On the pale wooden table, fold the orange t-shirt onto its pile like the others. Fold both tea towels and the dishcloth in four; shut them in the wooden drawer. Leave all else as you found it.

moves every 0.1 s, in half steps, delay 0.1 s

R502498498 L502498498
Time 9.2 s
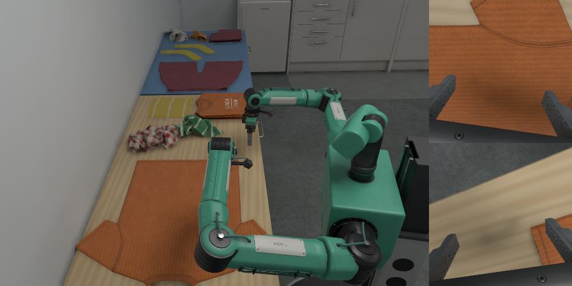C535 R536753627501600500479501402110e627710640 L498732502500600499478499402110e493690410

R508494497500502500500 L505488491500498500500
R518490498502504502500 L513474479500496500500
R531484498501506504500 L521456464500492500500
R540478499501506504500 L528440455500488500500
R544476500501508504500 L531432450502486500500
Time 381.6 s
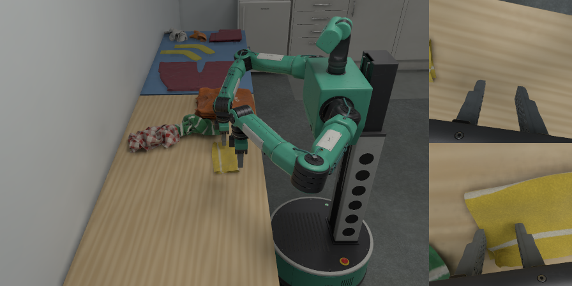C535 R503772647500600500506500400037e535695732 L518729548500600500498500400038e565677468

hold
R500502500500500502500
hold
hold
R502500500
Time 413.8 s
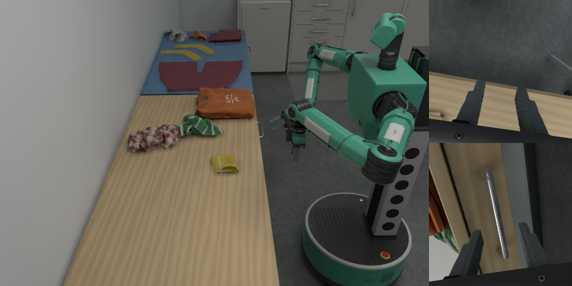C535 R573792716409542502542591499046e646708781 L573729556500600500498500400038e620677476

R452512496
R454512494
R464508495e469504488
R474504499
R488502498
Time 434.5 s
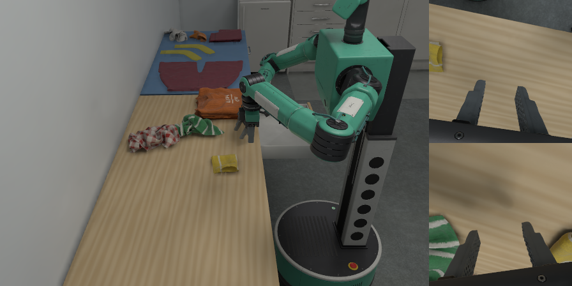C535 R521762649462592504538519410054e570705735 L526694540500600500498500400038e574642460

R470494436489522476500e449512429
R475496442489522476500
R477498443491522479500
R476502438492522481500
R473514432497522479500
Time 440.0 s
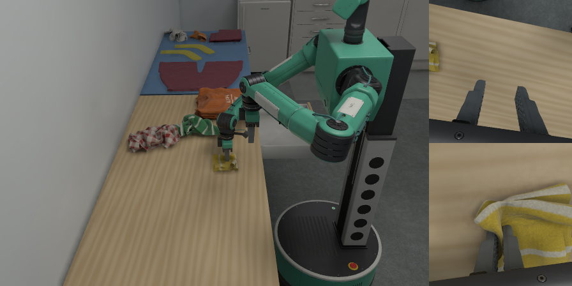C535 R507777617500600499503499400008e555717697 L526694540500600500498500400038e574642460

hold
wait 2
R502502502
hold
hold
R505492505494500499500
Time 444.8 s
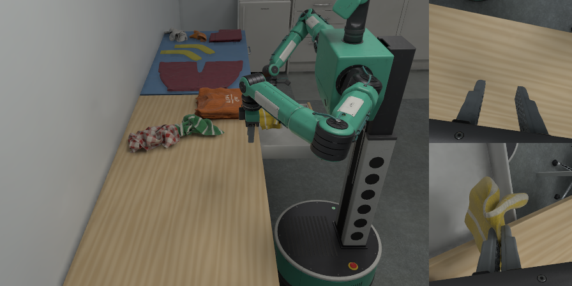C535 R569752689498585447498447415004e626654771 L526694540500600500498500400038e574642460

R554516535
R556522533502500500500
R554524531
R555528529
R553532529
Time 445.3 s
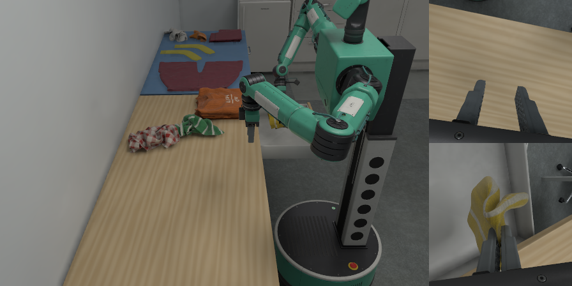C535 R584757699498585447498447415004e628640770 L526694540500600500498500400038e574642460

R551534529502500498500
R549534528
R549536527502500500500
R547538528
R545538530502500500500
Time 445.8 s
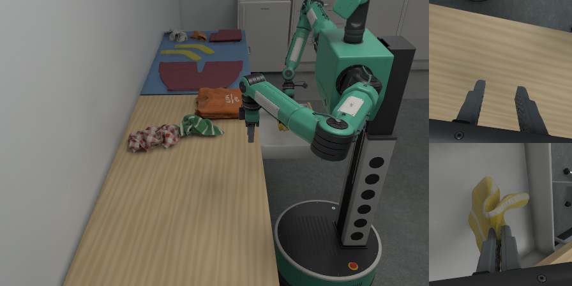C535 R597767706499586449498449414004e628639770 L526694540500600500498500400038e574642460

R540540537
R537540541504500501500
R533540543506500501500
R531540544508500499500
R526540548510500499500
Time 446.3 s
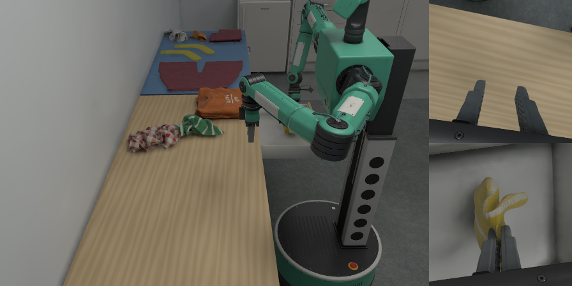C535 R608778716498587451498451413004e630644771 L526694540500600500498500400038e574642460

R526542548512500500500
R524540547512500500500
R524540551512500500500
R519540555516500500500
R515538558520502501500
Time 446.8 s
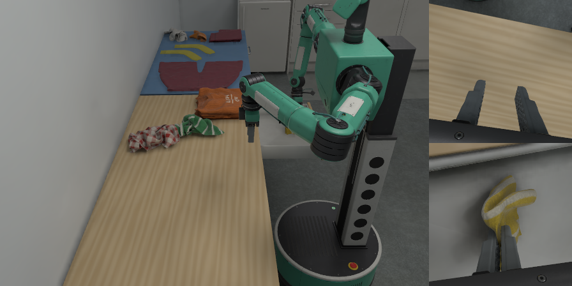C535 R614789729499592460498460408004e630649771 L526694540500600500498500400038e574642460

R509532556520502501500
R508526549520500501500
R508522545518500498500
R503518541516500498500
R500512530514500500500
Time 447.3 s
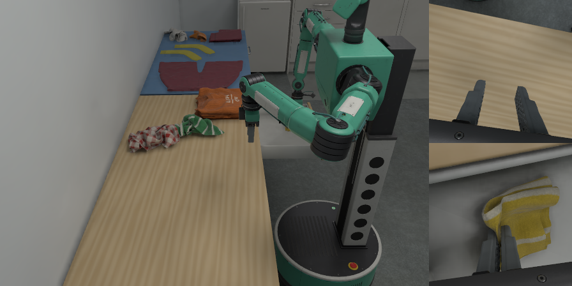C535 R616798743499597476497476403004e629654771 L526694540500600500498500400038e574642460

R498504516
hold
hold
hold
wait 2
R502498496
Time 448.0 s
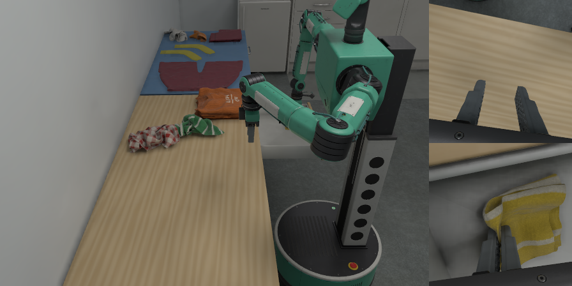C535 R616799747499598482497482402004e629655771 L526694540500600500498500400038e574642460

hold
hold
hold
R504502502504500501500
R503506506506500499500
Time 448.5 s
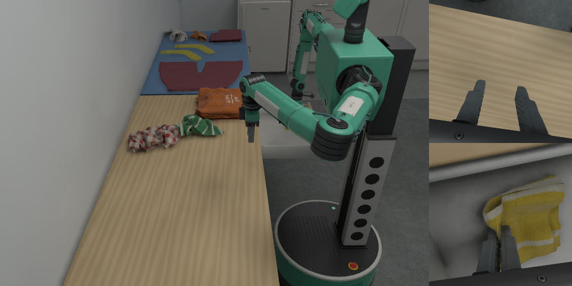C535 R616799747499598482497482402004e629655771 L526694540500600500498500400038e574642460

R501508506508500499500
R503508508510500499500
R503508508510500499500
R501508510510502501500
R501508510508502501500
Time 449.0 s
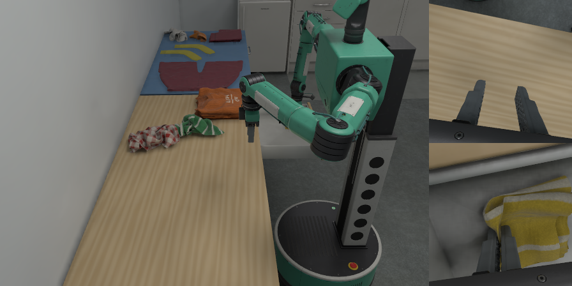C535 R617802748500599489497489401004e629657771 L526694540500600500498500400038e574642460

R501508508508500499500
R501508508510500499500
R501508508510500501500
R502498498498500500500
hold
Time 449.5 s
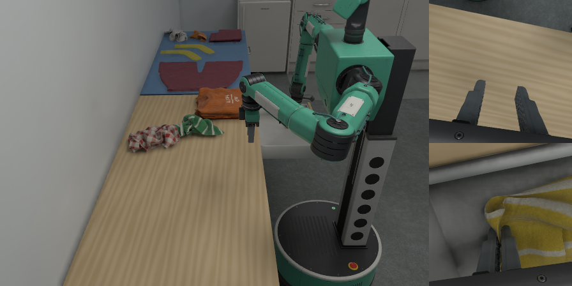C535 R616804751500600496497496400004e629659771 L526694540500600500498500400038e574642460

hold
hold
hold
hold
R502498498500500500510
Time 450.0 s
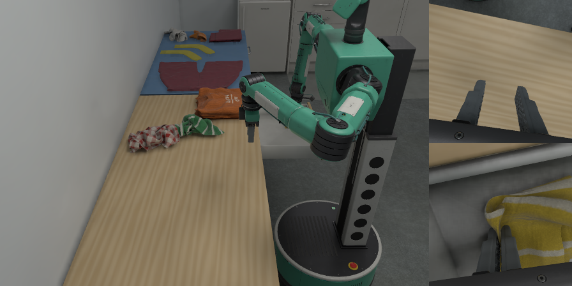C535 R616803750500600494497494400004e629658771 L526694540500600500498500400038e574642460

R502498498502500500517
R502498498504500501500
R500498498504500501513
R500498498504500501500
R500498498504500501513
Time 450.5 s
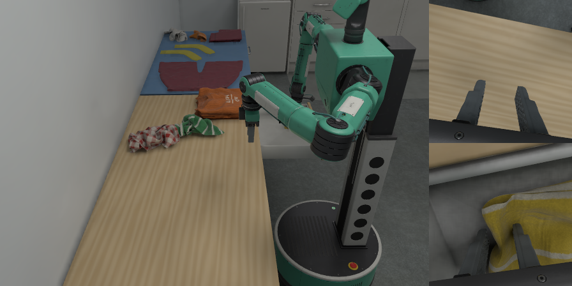C535 R616803750500600496497496400034e629658771 L526694540500600500498500400038e574642460

R502500498504500501500
R502498498504500501506
R502498498504500501500
hold
hold
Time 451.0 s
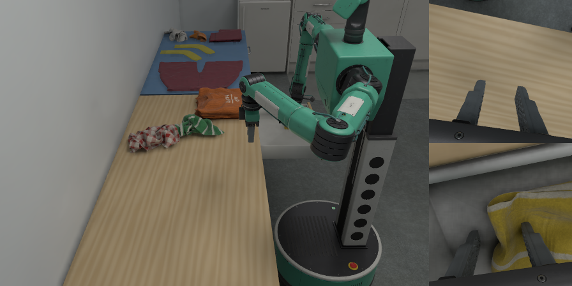C535 R616803750500600499497499400053e629659771 L526694540500600500498500400038e574642460

hold
R502482500502500500500
R502464502502500500503
R502446500
R500436498500498500497
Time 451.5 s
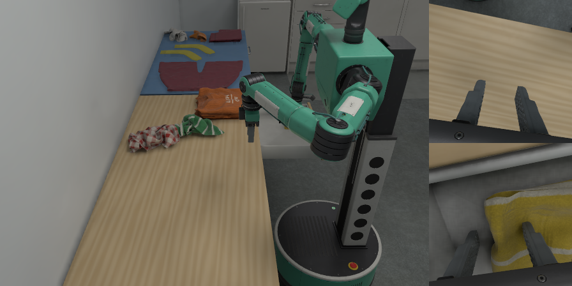C535 R616800750500600500497500400056e629655771 L526694541500600500498500400038e574642460

R495432493
R487432490
R481432488
R482436486
R485450488
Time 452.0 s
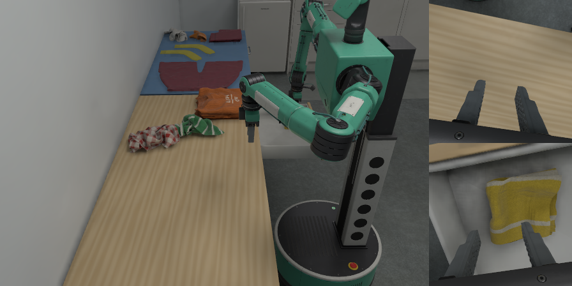C535 R613782749500600500498500400053e628638770 L526694540500600500498500400038e574642460

R489464493500500502497
R495482495
hold
hold
hold
hold
